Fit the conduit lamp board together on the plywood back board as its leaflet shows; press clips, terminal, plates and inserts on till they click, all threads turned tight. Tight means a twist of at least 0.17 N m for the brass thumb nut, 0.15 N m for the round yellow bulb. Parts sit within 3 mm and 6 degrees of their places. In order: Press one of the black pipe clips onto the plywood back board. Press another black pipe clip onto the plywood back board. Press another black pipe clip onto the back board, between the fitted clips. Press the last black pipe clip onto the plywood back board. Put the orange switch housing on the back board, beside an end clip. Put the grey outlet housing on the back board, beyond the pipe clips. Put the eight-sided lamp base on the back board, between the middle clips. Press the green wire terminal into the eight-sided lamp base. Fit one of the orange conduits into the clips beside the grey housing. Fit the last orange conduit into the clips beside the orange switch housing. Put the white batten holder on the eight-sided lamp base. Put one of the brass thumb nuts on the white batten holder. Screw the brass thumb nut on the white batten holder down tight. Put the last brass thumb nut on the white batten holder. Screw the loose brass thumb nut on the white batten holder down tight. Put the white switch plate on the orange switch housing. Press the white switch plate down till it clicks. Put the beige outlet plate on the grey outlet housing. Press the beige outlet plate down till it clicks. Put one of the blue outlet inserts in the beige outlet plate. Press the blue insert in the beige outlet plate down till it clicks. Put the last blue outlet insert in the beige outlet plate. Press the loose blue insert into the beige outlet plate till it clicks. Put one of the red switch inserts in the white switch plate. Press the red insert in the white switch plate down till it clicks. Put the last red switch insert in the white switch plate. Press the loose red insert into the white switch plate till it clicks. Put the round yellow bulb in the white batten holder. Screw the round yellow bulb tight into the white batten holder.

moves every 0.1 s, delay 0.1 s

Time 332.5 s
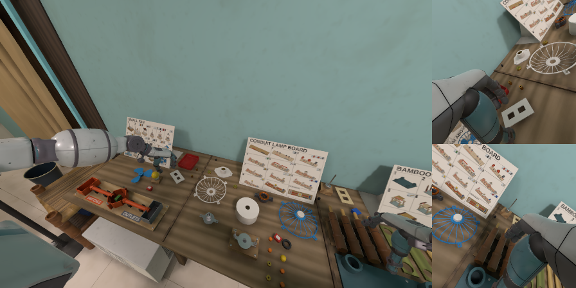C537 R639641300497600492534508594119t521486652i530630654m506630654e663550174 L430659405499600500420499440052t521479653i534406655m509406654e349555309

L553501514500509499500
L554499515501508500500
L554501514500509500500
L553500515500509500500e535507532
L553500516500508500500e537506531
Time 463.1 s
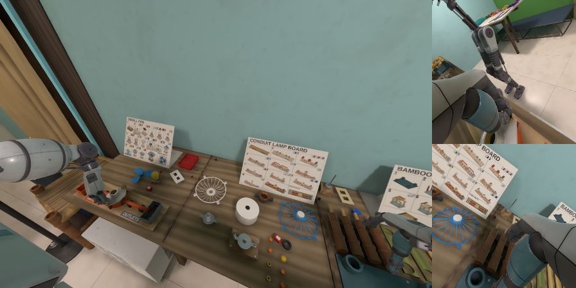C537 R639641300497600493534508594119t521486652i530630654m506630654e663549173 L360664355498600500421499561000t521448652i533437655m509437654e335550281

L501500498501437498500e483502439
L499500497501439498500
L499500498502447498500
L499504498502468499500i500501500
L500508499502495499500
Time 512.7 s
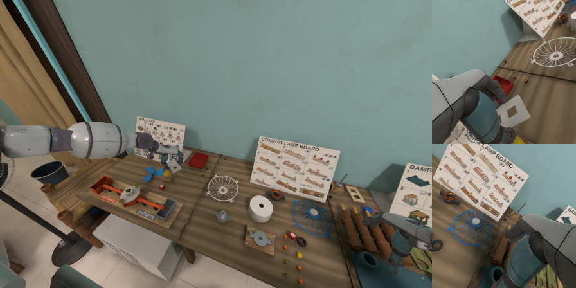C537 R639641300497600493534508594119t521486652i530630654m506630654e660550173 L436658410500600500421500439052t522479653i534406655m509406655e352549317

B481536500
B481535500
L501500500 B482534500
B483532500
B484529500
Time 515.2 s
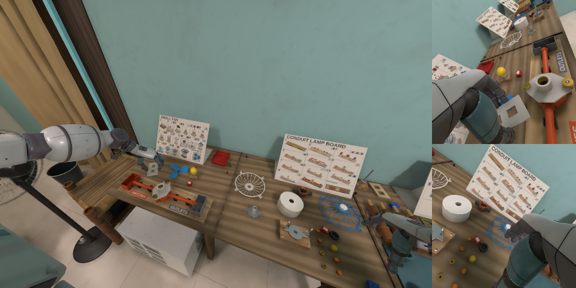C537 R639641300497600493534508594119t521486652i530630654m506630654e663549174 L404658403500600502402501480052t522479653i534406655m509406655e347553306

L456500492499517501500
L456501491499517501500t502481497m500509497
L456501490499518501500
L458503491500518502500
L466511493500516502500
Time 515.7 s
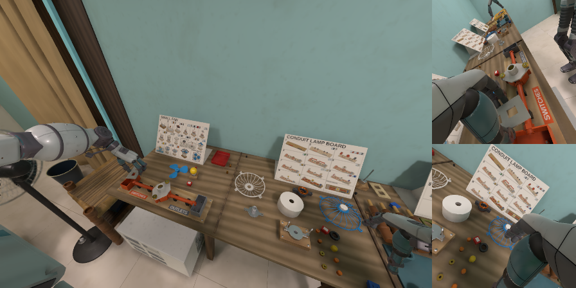C537 R639641300497600493534508594119t521486652i530630654m506630654e663549174 L377658397502600503401501517052t522479653i534406655m509406654e348553307

L475520495499514502500
L487523498499509502500
L496520500499504502500
L500511500
hold
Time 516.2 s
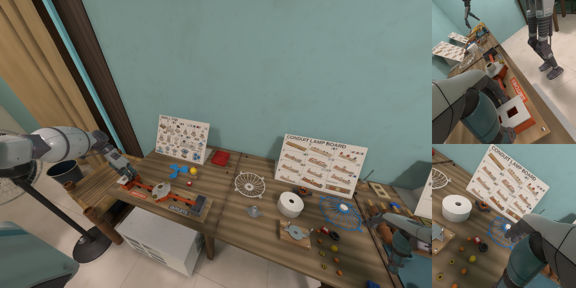C537 R639641300497600493534508594119t521486652i530630654m506630654e663549173 L368667395501600502406500534052t522479653i534406655m509406654e352558312

hold
hold
L501502499499501500500
L502504499e504499505
L503504500
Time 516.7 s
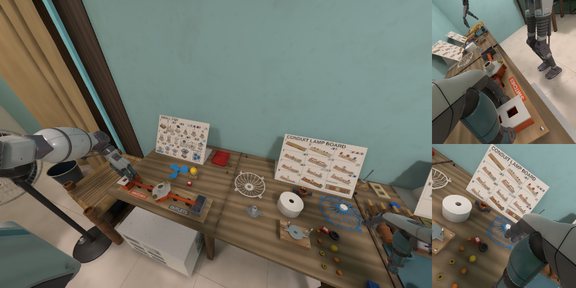C537 R639641300497600493534508594119t521486652i530630654m506630654e663549174 L369668395500600502406500535052t522479653i534406655m509406654e353558314

L503502501
L502505499499500501500
L501503501
L500504501
L500505500
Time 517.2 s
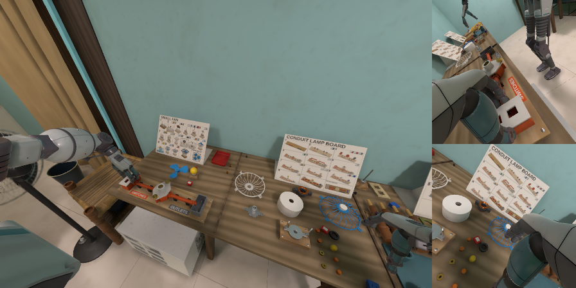C537 R639641301497600493534508594119t521486652i530630654m506630654e663550174 L370670396500600501406499535052t522479653i534406655m509406654e354559315

L500504500
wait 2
Lt501486498i499507499m500507499
Lt500495500i500502500m500502500
Lt500501500i500499500m500499500
hold
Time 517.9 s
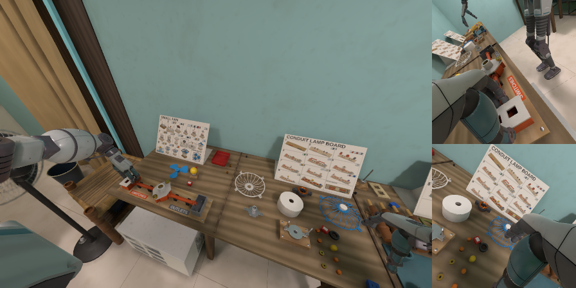C537 R639641301497600493534508594119t521486652i530630654m506630654e663550174 L370671396499600501406499535056t522481653i534404655m509405654e355559316

Li500499500m500499500
Lt500501500i500499500m500499500
Lt500503500i500497500m500497500
Lt500505500i500495500m500495500
Lt500503500i500496500m500496500
Li500498500m500498500
L500499500t499500500
L500492499
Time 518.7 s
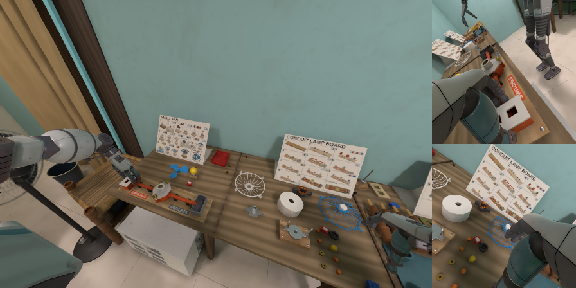C537 R639641301497600493534508594119t521486652i530630654m506630654e663550174 L370672396499600501406499535065t522485653i534400655m509400654e355559316

L503485499
L512487496
L521495492499500499500
L521502492
L515505495
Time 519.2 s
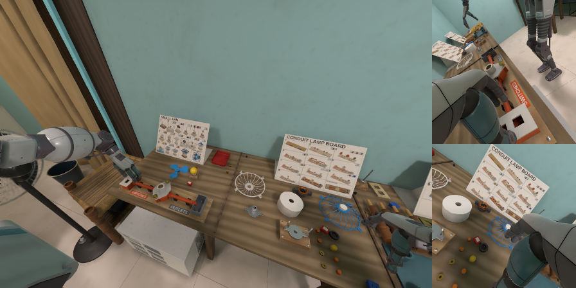C537 R639641301497600493534508594119t521486652i530630654m506630654e663550174 L375667394500600500406500535065t521485653i534400655m509400654e352557313

L508508498
L502509499
L500510500t500499500
L499513500
Lt500498500
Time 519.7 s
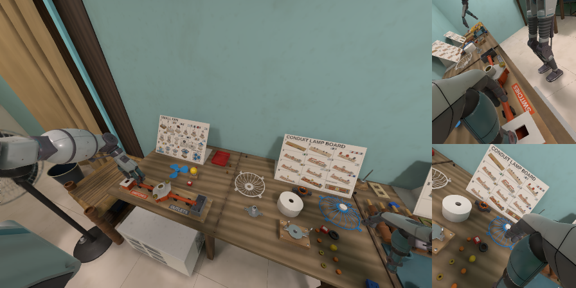C537 R639641301497600493534508594119t521486652i530630654m506630654e663550175 L379669393499600501406499535066t521486653i534400655m509400654e351557313

Lt500497500
L498511500
Lt500496501
hold
L498513500
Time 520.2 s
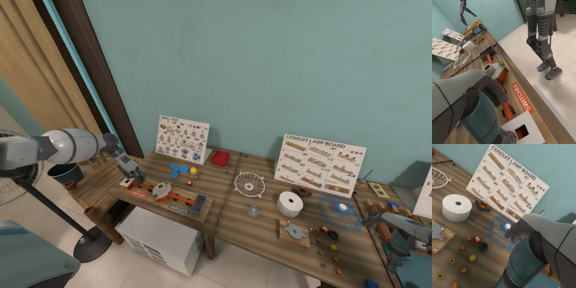C537 R639642301497600493534508594119t521486652i530630654m506630654e663550175 L379670393497600501406496535065t521486653i534400655m509400654e351557313

L498515500
hold
Lt500496500
hold
hold
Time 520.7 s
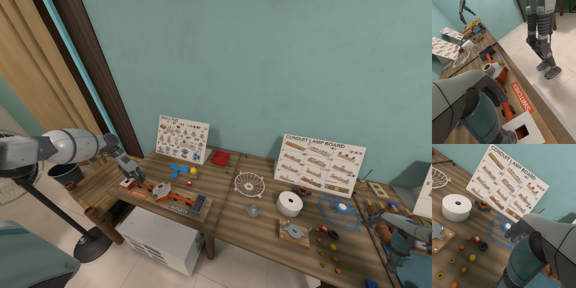C537 R639642301497600493534508594119t521486652i530630654m506630654e662550175 L379670394496600502406495535065t521485653i534400655m509400654e351557313

L498506499e503501505
L499496499t500496501
L499484501
L499473501t501498500
L500473499t500502500
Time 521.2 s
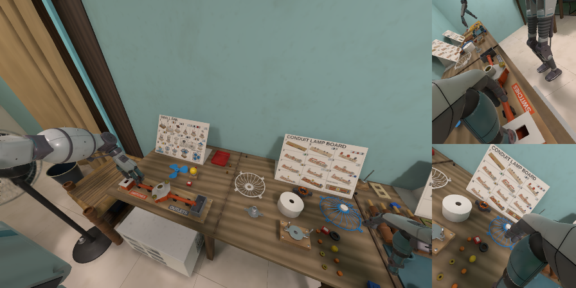C537 R639640300498600493534508594119t521486652i530630654m506630654e663549173 L379664392499600501406499535061t521481654i534400655m509400654e350554308

L501481497
L501490500t500503500
hold
hold
hold
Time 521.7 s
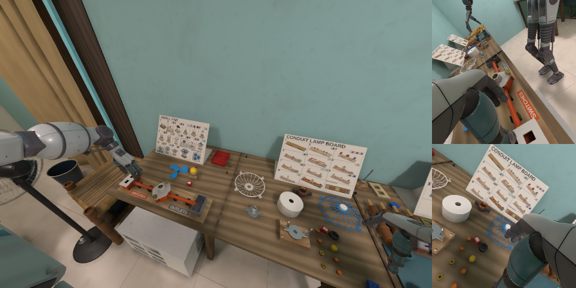C537 R639641300497600493534508594119t521486652i530630654m506630654e663549173 L379657392500600500406500535064t521484653i534400655m509400654e348553308

B500499500
B503496500
B508491500
B513484500
B518477500
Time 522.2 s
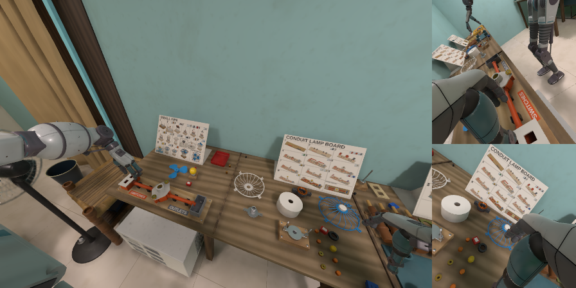C537 R639640300498600493534507594119t521486652i530630654m506630654e666549175 L379658392501600500406501535064t521484653i534400655m509400654e351553309

B523472500
B526469500
B527467500
B527467499
B526468499
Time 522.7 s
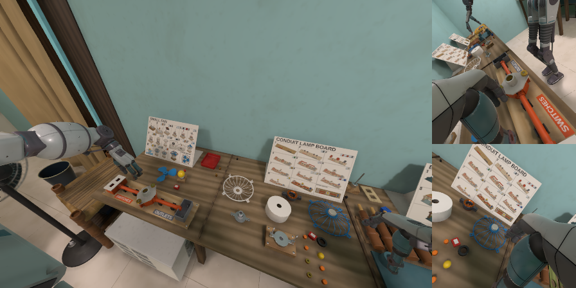C537 R639641300497600493534508594119t521486652i530630654m506630654e665549174 L379657392500600500406500535064t521484653i534400655m509400654e350553309

B525470500
B522473500
B518477500
B514483500
B509490500
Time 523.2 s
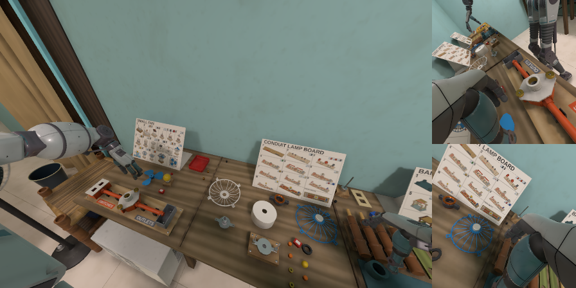C537 R639641300497600493534508594119t521486652i530630654m506630654e663549174 L379657392500600500406500535064t521484653i534400655m509400654e348553308

hold
hold
hold
hold
hold
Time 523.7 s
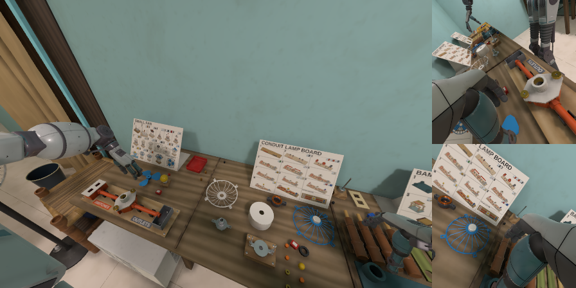C537 R639640300498600493534508594119t521486652i530630654m506630654e664549174 L379658392500600500406500535064t521484653i534400655m509400654e349553308

hold
hold
hold
hold
hold
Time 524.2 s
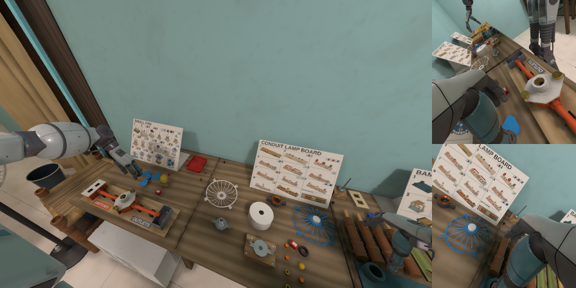C537 R639641300497600493534508594119t521486652i530630654m506630654e663549174 L379658392500600500406500535064t521484653i534400655m509400654e348553308

hold
Ri498500500m500490500
Ri496500500m500464492
Ri493500499m501437468 L500500500
Ri494500499m502441448
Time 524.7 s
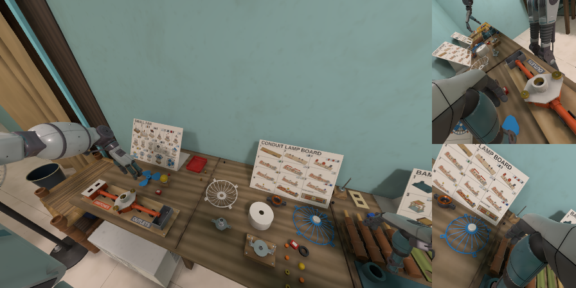C537 R639641300497600493534508594110t521486652i527629653m506604650e663549174 L379658392500600500406500535064t521484653i534400655m509400654e348553308

Rm503464450
hold
Rm501497489
hold
hold
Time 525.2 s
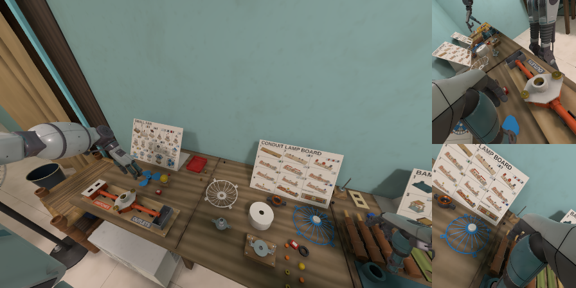C537 R639641300497600493534508594085t521486652i522629653m509554594e663549174 L379658392500600500406500535064t521484653i534400655m509400654e348553308

Rm500500499
R504501504500501500500t500503501i499489502 L506498498
R512504511500504500500t500507501i499486502 L516493494500499500500
R522507520501507499500t500510501i500485501 L527488490
R530509527501510499500t500510500i500488500 L537484486500498500500
R534511531501511499500t500510500i500495500 L543481484500498500500
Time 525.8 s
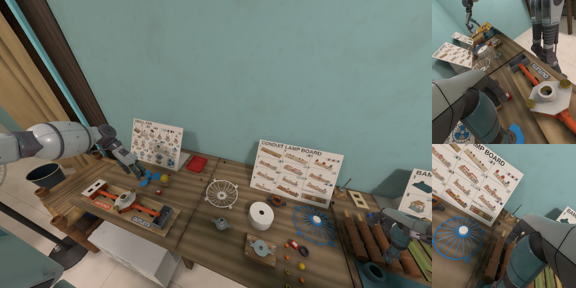C537 R646643307497600494541507591069t522495653i521613654m509555593e664556176 L388654389500600500406500534064t521484653i534400655m509400654e347552305

R535511533501512498500t500510500i500495500 L544480484500498499500
R535511533501512498500t500506500 L545481484500498499500
R535511533501512498500t500506500i500497500 L544481483500497499500
R535511533501512497500t500501500i500498500 L544481484
R535510533502512497500t500507500i500492500m500500498 L545481483499498499500
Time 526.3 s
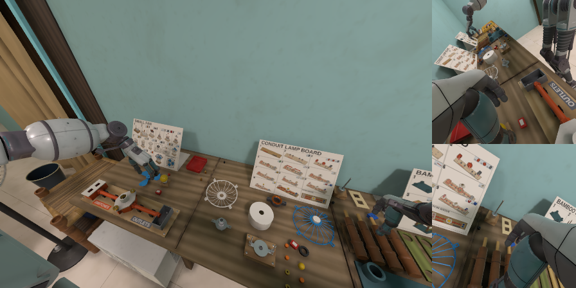C537 R667649326497600495562505578053t522507653i521606654m509555593e661582193 L414642379499600501404499530064t521484653i534400655m509400654e342550298

R535511534502512498500t500502500i500499500m500499500 L545481483499497499500
R535512534501512498500t500502500i500502500e492525537 L543482484
R535513533501512497500m500500501 L537484486500498498500
R535513533502512497500 L528488490e502495504
R529520528502512498500 L517493494e502496504
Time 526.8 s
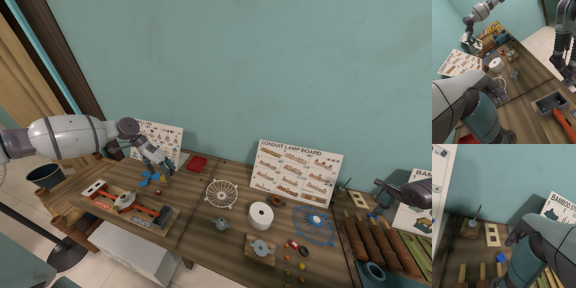C537 R684655343498600498576503565050t522510653i521606654m509554593e657594209 L434634371499600500403499526064t521484653i534400655m509400654e342549299

R522529521502512498500 L508496498
R514534513501510498500
R506527506501506497500
R501518501 L499499500500500500500
R500509499501501499500
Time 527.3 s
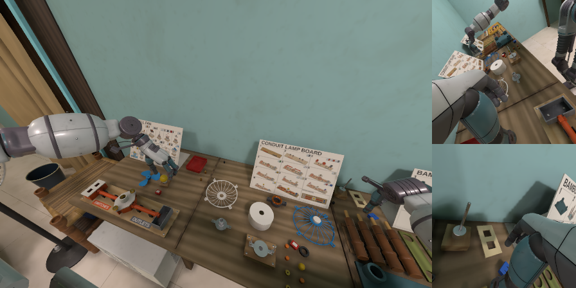C537 R693669350499600499586501551050t522510653i521606654m509554593e651604223 L437632370500600500403500526064t521484653i534400655m509400654e343548299

hold
hold
L500501500
hold
R500501501
